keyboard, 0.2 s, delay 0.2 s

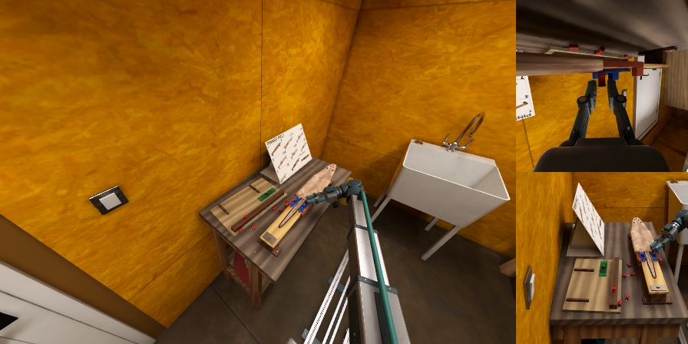R 277 689 633, -92 39 1, -1 0 -100, 18. Base. Camera 788, 0 62 79, 100 0 0

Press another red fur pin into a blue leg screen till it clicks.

> a35 r14 s8 i4 q3 l7
